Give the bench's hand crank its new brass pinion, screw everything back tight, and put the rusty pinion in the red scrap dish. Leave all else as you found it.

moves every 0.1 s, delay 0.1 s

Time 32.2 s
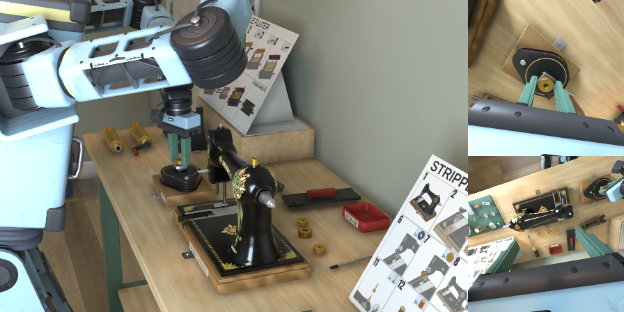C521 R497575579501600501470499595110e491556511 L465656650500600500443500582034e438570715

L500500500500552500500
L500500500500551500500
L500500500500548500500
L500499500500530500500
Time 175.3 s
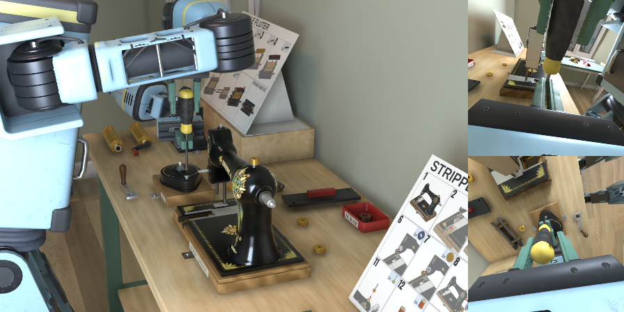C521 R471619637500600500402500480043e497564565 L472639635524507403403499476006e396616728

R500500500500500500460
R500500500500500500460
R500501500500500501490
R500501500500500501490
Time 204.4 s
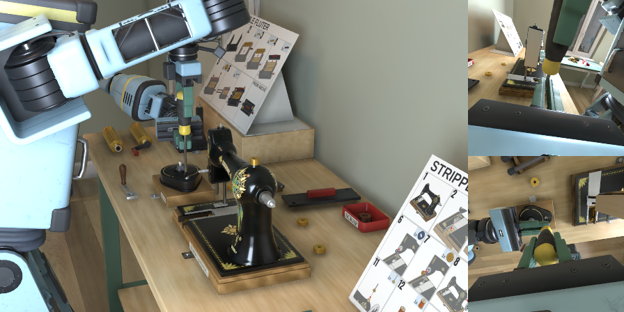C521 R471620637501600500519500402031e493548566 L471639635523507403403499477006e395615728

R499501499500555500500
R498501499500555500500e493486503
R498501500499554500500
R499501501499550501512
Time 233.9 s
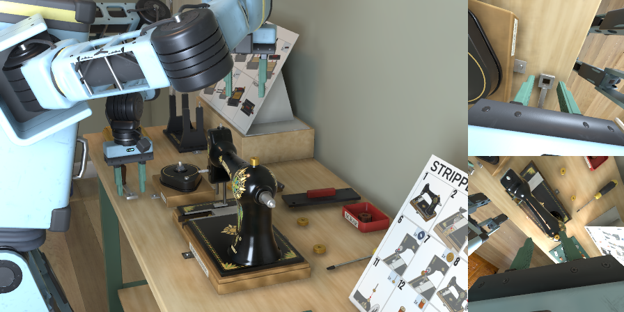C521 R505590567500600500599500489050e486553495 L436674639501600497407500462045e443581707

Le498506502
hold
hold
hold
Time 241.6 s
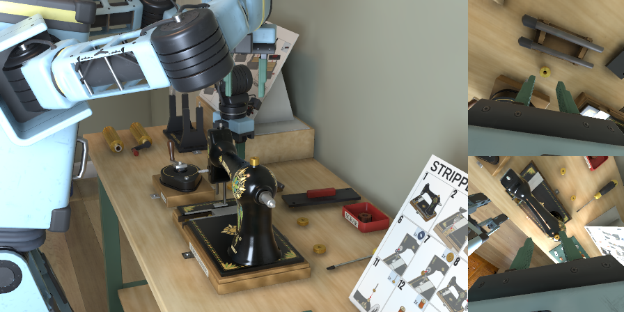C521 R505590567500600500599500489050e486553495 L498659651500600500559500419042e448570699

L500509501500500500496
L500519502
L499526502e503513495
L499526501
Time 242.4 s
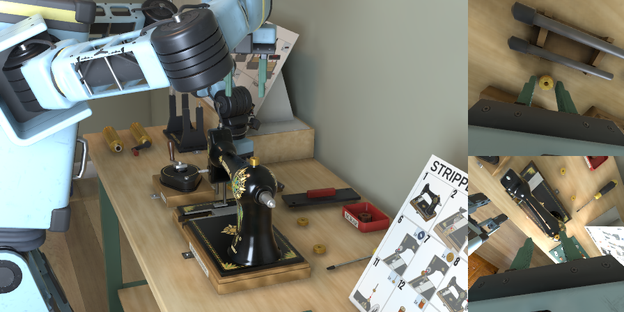C521 R505590567500600500599500489050e486553495 L498674652500600500559500419038e450579697

hold
L500500500500500500462
hold
hold
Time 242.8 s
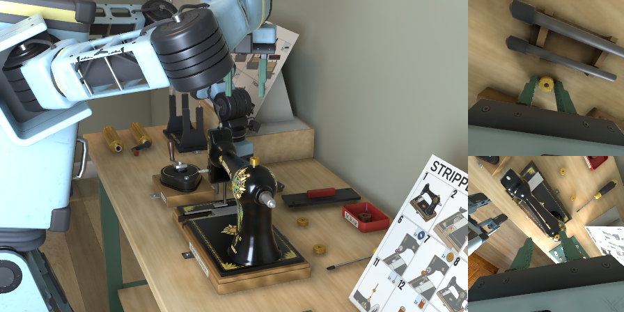C521 R505590567500600500599500489050e486553495 L498674652500600500559500419028e450579697

hold
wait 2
L500490500500498500500
L500478500500495500500
L500465500500488500500
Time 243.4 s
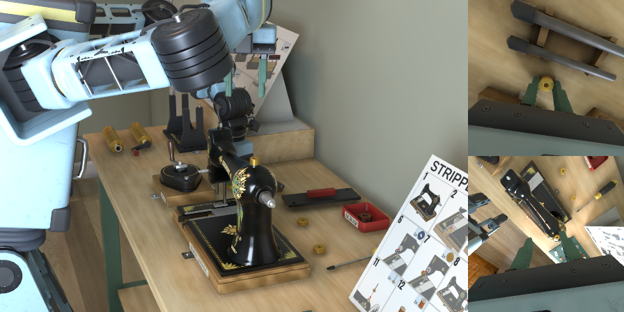C521 R505590567500600500599500489050e486553495 L498671652500600500561500421027e449576698

L497457500500481500500
L486458498500476500500
L474466496500473500500e490468511
L462478494500473500500
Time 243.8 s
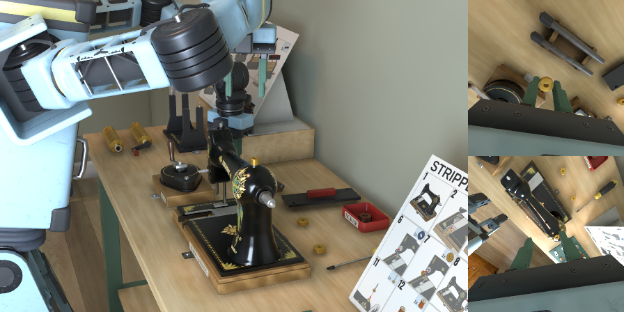C521 R505590567500600500599500489050e486553495 L494654651501600500582499443027e446563702

L455489493500475501500
L453496493500477501500
L456498494500480500500
L465500495500484500500
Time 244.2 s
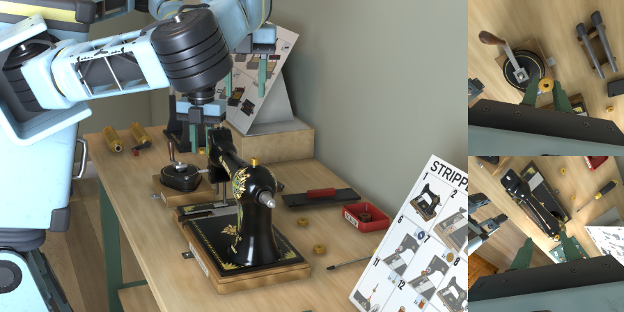C521 R505590567500600500599500489050e486553495 L474649648501600500597499477027e441556707

L476500496500489501500
L488500498500494501500e499496500
L496500499
hold
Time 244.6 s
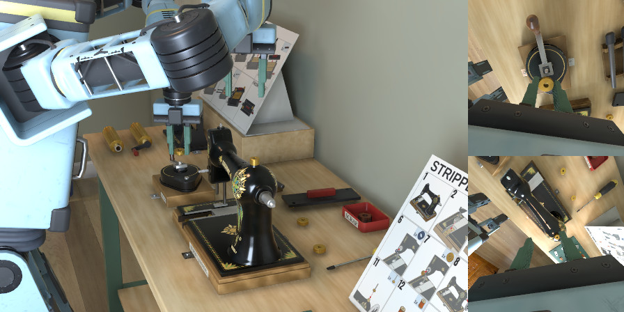C521 R505590567500600500599500489050e486553495 L465649647500600500600500491027e440554708

hold
L500506506
L500513511
L500515509
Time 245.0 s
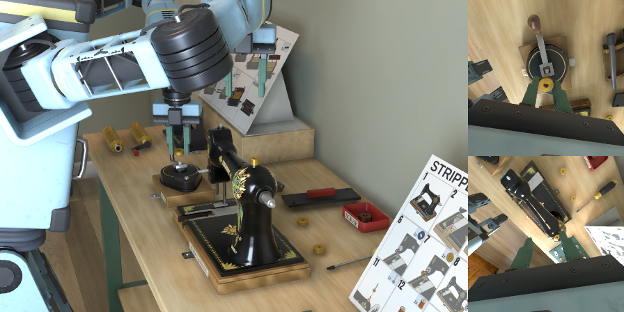C521 R505590567500600500599500489050e486553495 L465651648500600500600500491027e439556709

L501512504
L501509501
L500507500500504500500
L499504500500523500500
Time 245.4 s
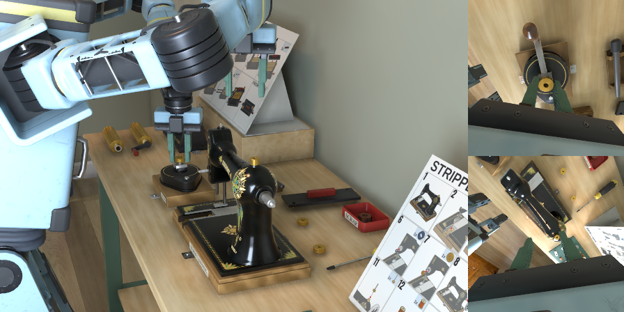C521 R505590567500600500599500489050e486553495 L465656650500600500600500490027e440559709

L499502500500543500500e501498498
L499502500500551501500
L499502500500553501500e502498497
L500502500500554500500
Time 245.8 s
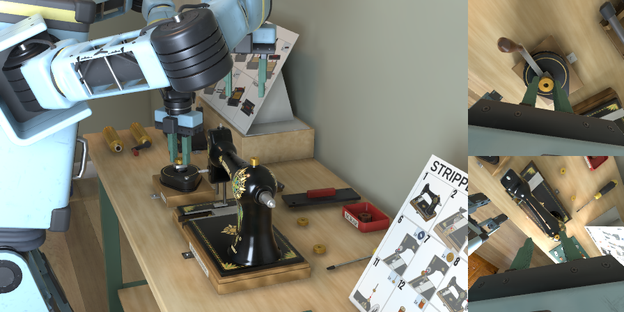C521 R505590567500600500599500489050e486553495 L465656650500600500575500434027e440558709

L500502500500554500500
L500502500500554501500e501498497
L500502500500554501500
L500502500500554500500
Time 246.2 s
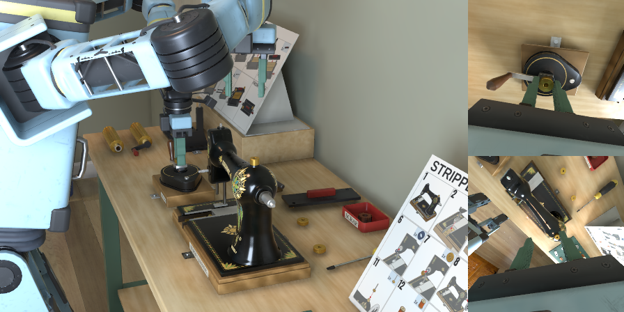C521 R505589567500600500599500489050e485553495 L465656650500600500503500400027e440557708

L500502500500553500500e502499498
L500502500500553500500
L500502500500554500500
L500502500501554500500
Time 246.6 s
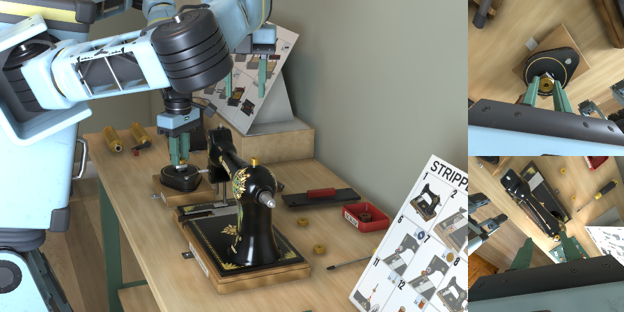C521 R505590567500600500599500489050e486553495 L465656650500600500429500429027e440557708

L500502500501553500500e499509503
L500502499500553500500
L499502499500554501500
L499502499500554501500
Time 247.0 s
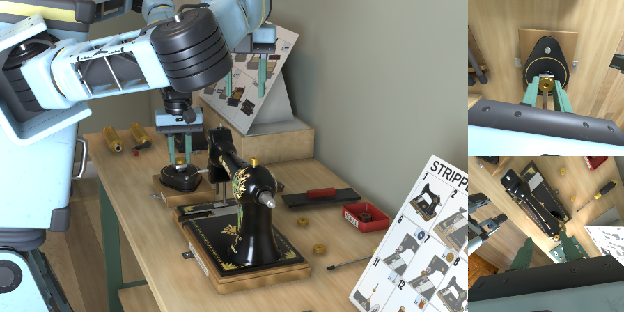C521 R505589567500600500599500489050e486553495 L465656650500600500400500502027e440558709

L499502500500554501500e501498499
L499502500500554501500
L499502500500554501500
L499502500500553501500e502498497
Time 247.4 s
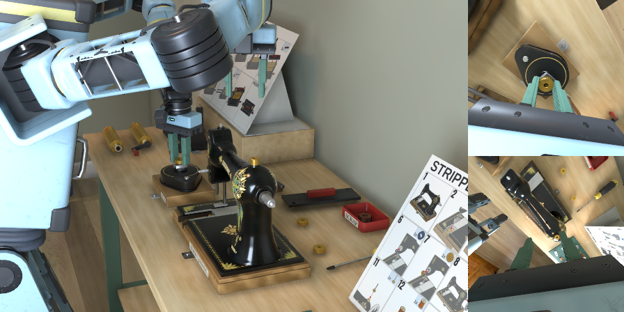C521 R505590567500600500599500489050e486553495 L465656650501600500433500575027e440558709

L499502500500553501500
L499502500501553501500
L499502500501553501500
L499502500500554501500e502498496
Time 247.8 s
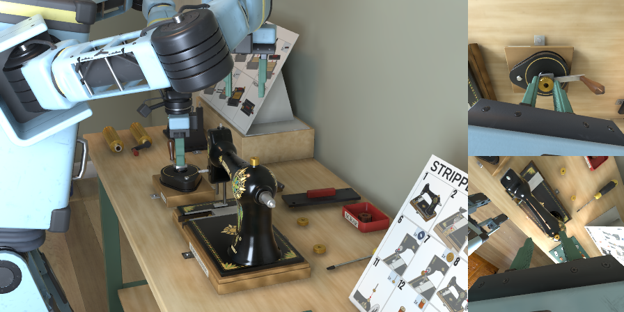C521 R505590567500600500599500489050e486553495 L466656650501600500508500600027e440557708

L499502500500554501500
L499502500501554500500
L499502500500550501510
L499502500500531501507
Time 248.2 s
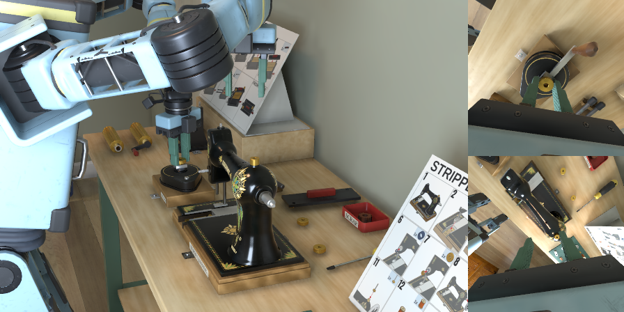C521 R505590567500600500599500489050e486553495 L465656650500600500578500563028e441557708

hold
hold
hold
hold
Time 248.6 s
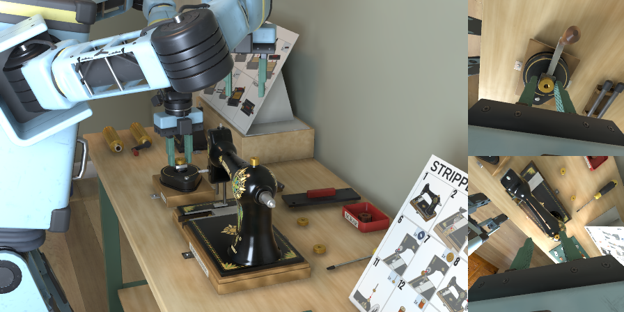C521 R505589567500600500599500489050e486553495 L465657650500600500587500548034e441557708

L500500500500478500500e500497498
L500500500500456500500
L500500500500448500500
L500501500500448500500e501502500
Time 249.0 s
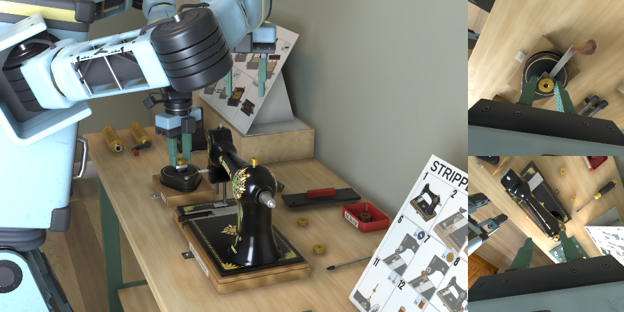C521 R505590567500600500599500489050e486553495 L465657650500600500551500586034e440557708

L501500500500448499500
L500500500500448499500
L500499500500448500500e499501501
L500500500500448500500
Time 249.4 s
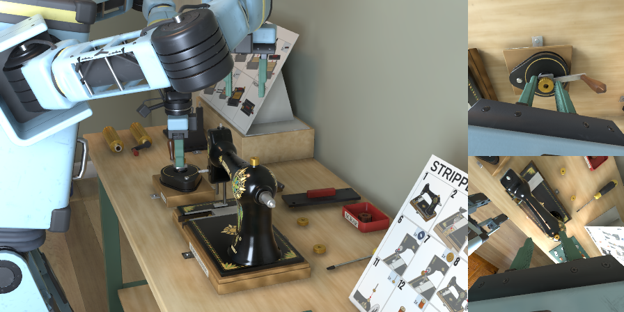C521 R505589567500600500599500489050e486553495 L465656650500600500474500597034e440557708

L500500500500447500500
L499500500500448500500e500502501
L500500500500448500500
L500500500500448499500
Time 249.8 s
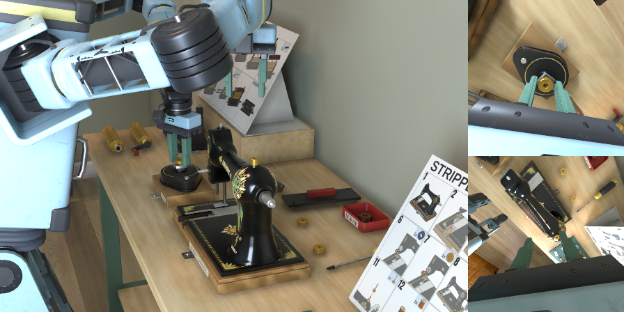C521 R505590567500600500599500489050e486553495 L465656650500600500412500548034e440558709

L500500500500448499500e499501501
L500500500500448500500
L500500500500447500500e500501501
L500500500500447500500
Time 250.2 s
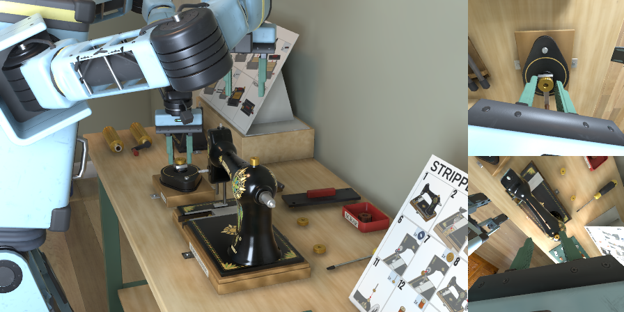C521 R505590567500600500599500489050e486553495 L465656650500600500404500471034e440559709

L500499500500448499500
L500499500500448499500e499501501
L500500500500448500500
L501500500500447500500
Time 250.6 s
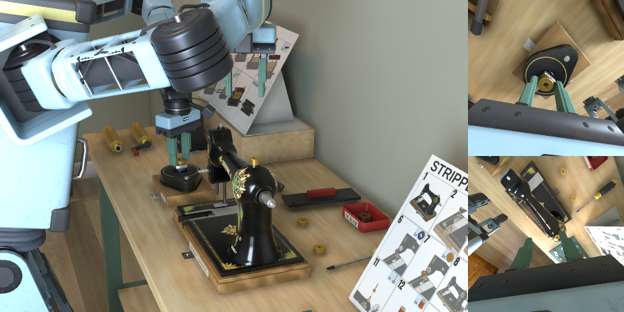C521 R505589567500600500599500489050e486553495 L465656650500600500455500411034e440560710

L500501500500448499500e499502501
L500500500500448499500
L500499500500448500500e500502501
L499501500500447500500
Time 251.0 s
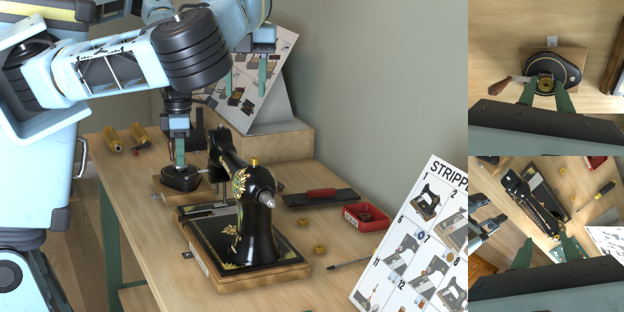C521 R505590567500600500599500489050e486553495 L465656650500600500532500405034e439562711

L500500500500447500500e499503502
L501499500500452500500
L500500500500470500500
hold
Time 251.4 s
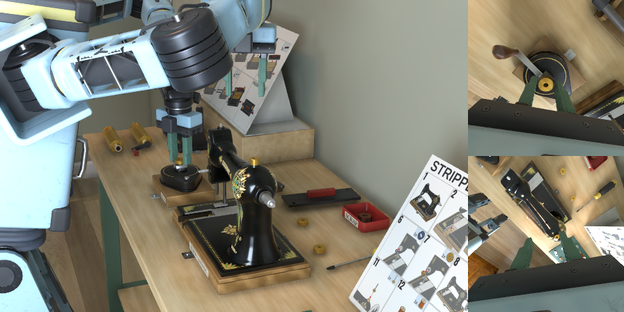C521 R505590567500600500599500489050e486553495 L465656650500600500584500445034e439563711

hold
L500500500500500500466
hold
L500500500
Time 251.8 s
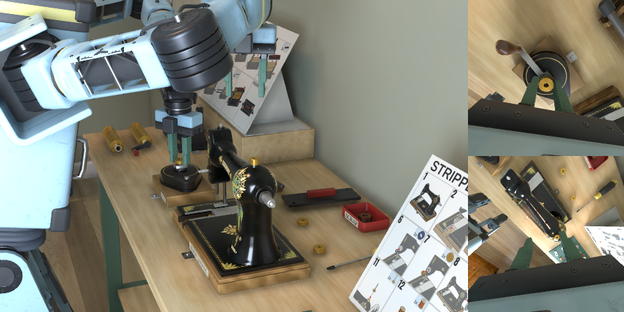C521 R505590567500600500599500489050e486553495 L465656650500600500584500446027e439563712

hold
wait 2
L500500500500522500500e501496498
L500500500500545500500
L500500500500552500500
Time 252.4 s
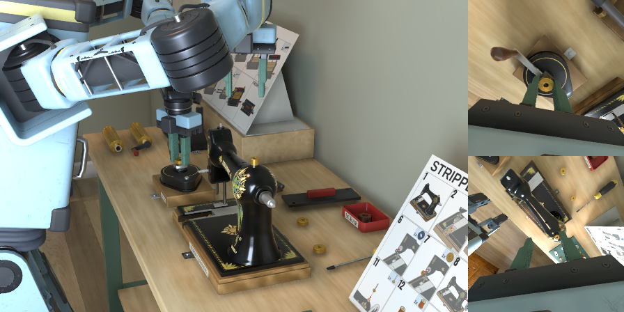C521 R505590567500600500599500489050e486553495 L465656650500600500562500422026e439562711

L500500500500552500500e501496498
L500500500500552500500
L500500500500553500500
L500500500500552500500e501496498
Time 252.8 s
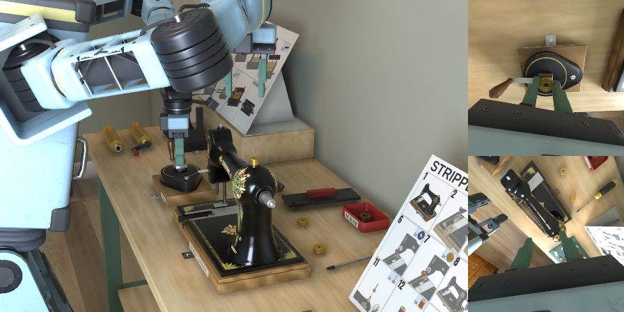C521 R505590567500600500599500489050e486553495 L465656650500600500487500401026e439561711

L500500500500552500500
L500500500500552501500
L500500500500552501500e501497497
L500500500500552500500
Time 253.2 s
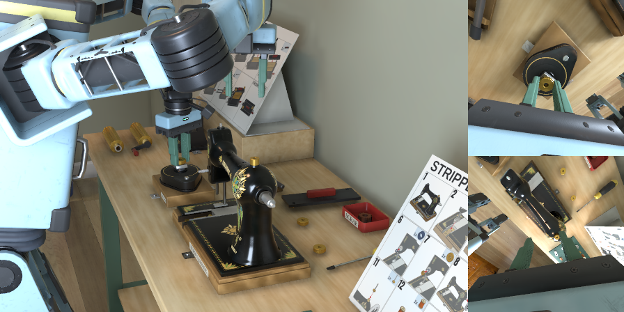C521 R505590567500600500599500489050e486553495 L465656650500600500420500440026e440560710

L500500500500552500500
L500500500500553500500e501497498
L500500500500553500500
L499500500500552500500
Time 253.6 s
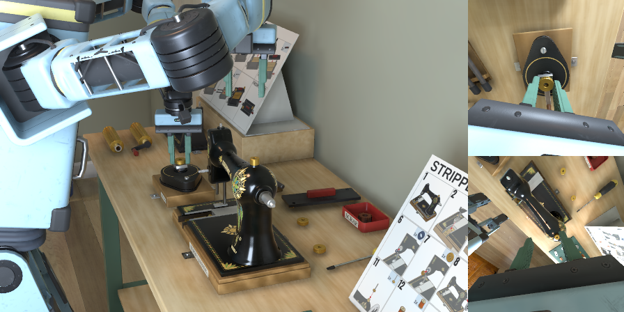C521 R505590567500600500599500489050e486553495 L465656650500600500401500516026e440559709

L499500500500552500500
L499500499501552501500e502496496
L499500499501552501500
L499500500500552501500
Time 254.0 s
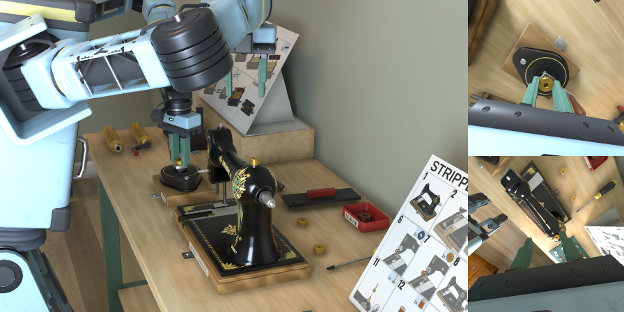C521 R505589567500600500599500489050e485553495 L466656650500600500442500582026e440558708

L499500500500552501500e501497499
L499500500500552501500
L499500500500553501500
L499500500500553500500e501497497
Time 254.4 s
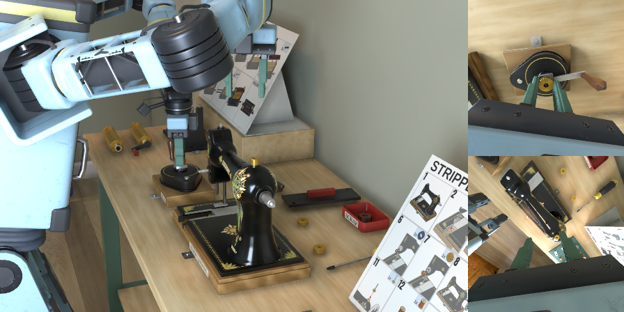C521 R505590567500600500599500489050e486553495 L466656650500600500519500598026e440557708

L499500500500552500500
L499500500501552501500
L499500500501549501510
L499500500500530500508
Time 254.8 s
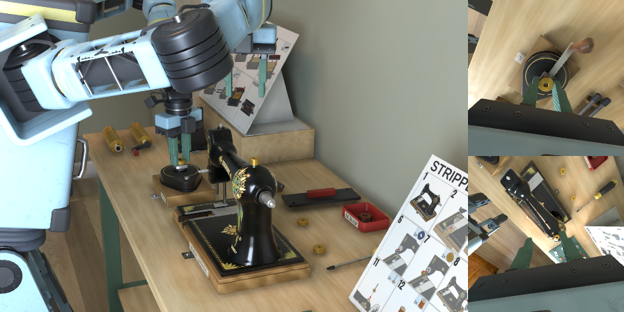C521 R505590567500600500599500489050e486553495 L465656650500600500582500557035e441556707

L500500500500510500500
hold
L501500500500496500500
L501500500500478500500e501498498
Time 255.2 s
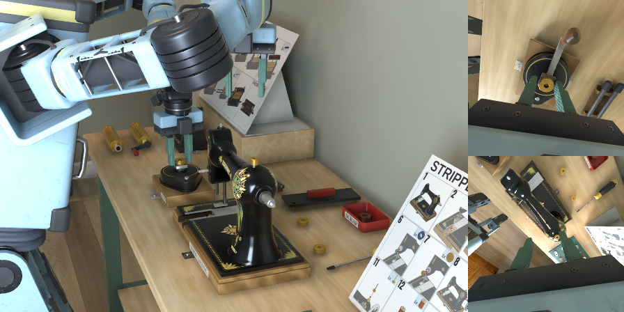C521 R505590567500600500599500489050e486553495 L465656650500600500586500551034e441557708

L500500500500458499500
L500500500500450499500
L500500500500448500500e500501501
L500500500500447500500
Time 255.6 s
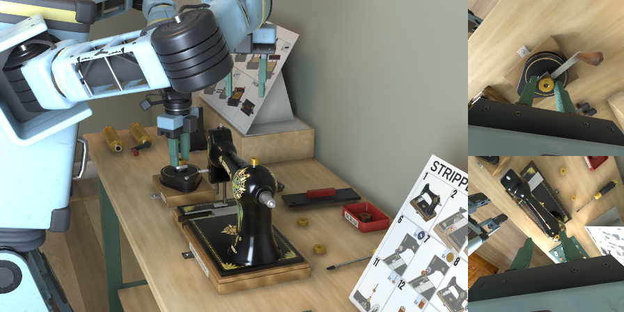C521 R505590567500600500599500489050e486553495 L465656650500600500532500595034e441557708

L500500500500448500500
L500500500500448500500e499501501
L500500500500447500500
L500500500500447499500
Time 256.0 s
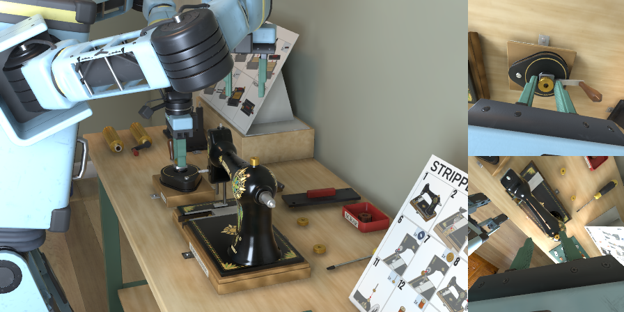C521 R505589567500600500599500489050e486553495 L465656650500600500454500589034e440557708

L500501500500448499500e500502501
L500500500500448500500
L500499500500447500500e499501501
L500500500500448500500
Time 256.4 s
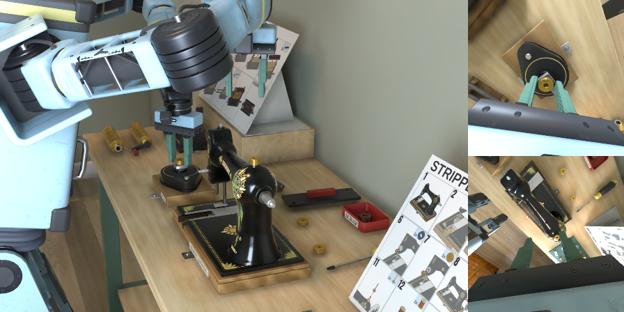C521 R505590567500600500599500489050e486553495 L465656650500600500404500529034e440559709

L500500500500448499500e499501502
L499501500500448499500
L500500500500447499500e499501502
L500499500500448500500
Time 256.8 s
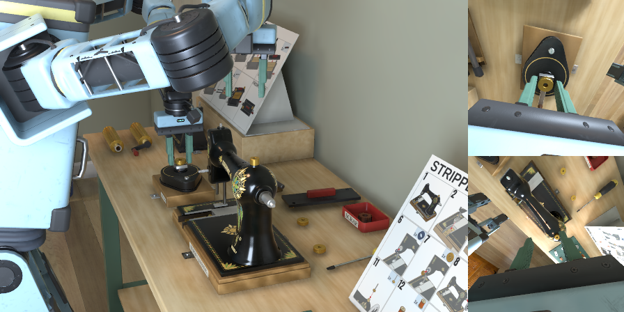C521 R505590567500600500599500489050e486553495 L465656650500600500413500451034e440560709

L500500500500448500500e500502501
L500501500500448499500
L500500500500448499500e499502502
L500499500500448500500
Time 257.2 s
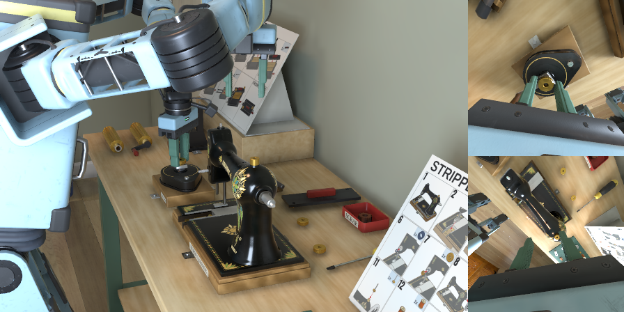C521 R505590567500600500599500489050e486553495 L465656650500600500474500403034e440561710

L500500500500447500500e499502501
L500501500500448500500
L500500500500448499500
L500500500500447499500e500503502
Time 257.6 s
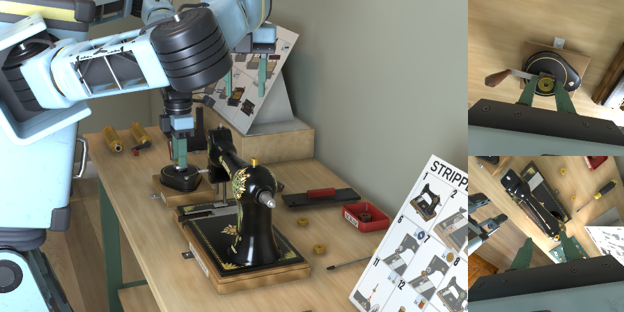C521 R505590567500600500599500489050e485553495 L465656650500600500551500414034e439563711

L500500500500451500500
L500500500500470500500
hold
L500500500500499500500
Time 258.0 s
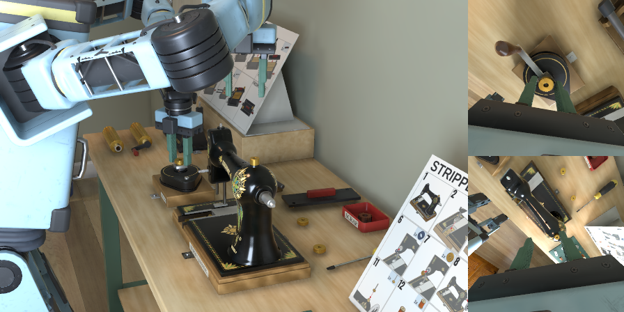C521 R505589567500600500599500489050e486553495 L465656650500600500585500447034e439563712

L500500500500500500466
hold
hold
hold
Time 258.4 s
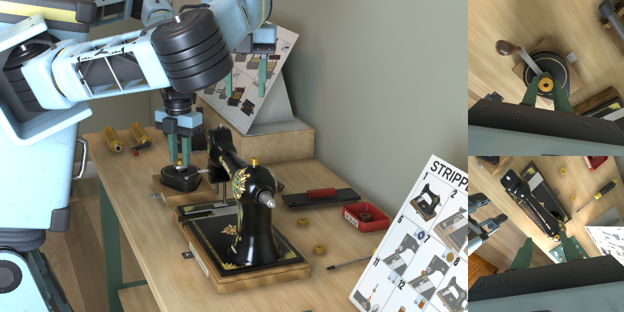C521 R505590567500600500599500489050e486553495 L465656650500600500585500447027e439563712

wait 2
L500500500500523500500e501496498
L500500500500545500500
L500501500500551501500
L500501500500552501500e501496497
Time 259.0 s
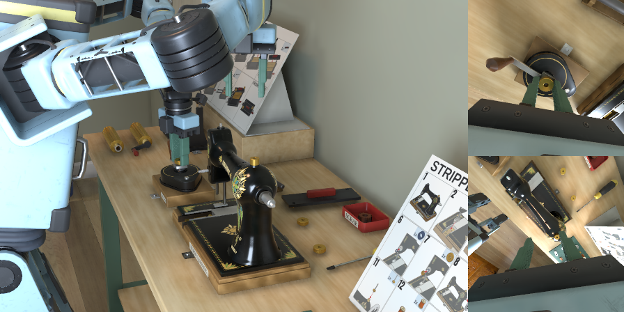C521 R505590567500600500599500489050e486553495 L465656650500600500546500411027e439562711

L500500500500553500500
L500500500500553500500
L500500500500552500500e502497498
L500500500500552500500
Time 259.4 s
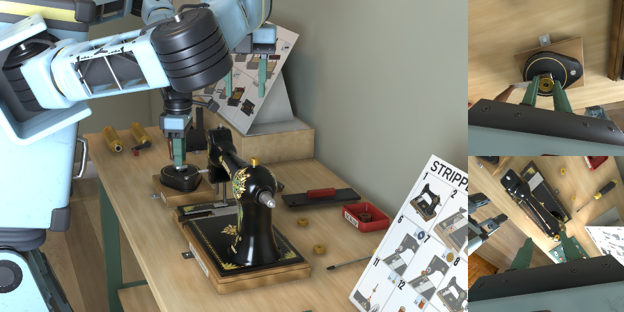C521 R505590567500600500599500489050e486553495 L465656650500600500468500405027e440561710

L500500500500552500500
L499500500500553500500e501497497
L499501500501553500500
L500501500501552501500
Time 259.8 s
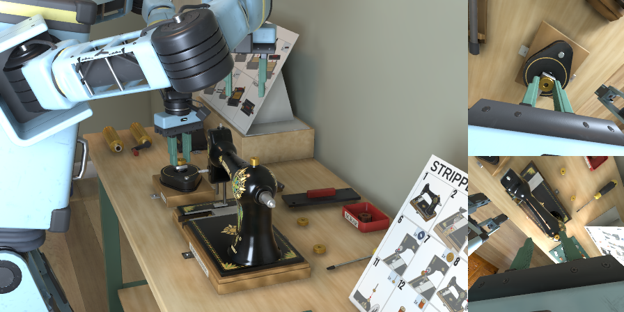C521 R505589567500600500599500489050e486553495 L465656650500600500410500457027e440559709

L500500500500552501500e501497497
L499500500500553500500
L499500500500553500500
L499500500500553501500
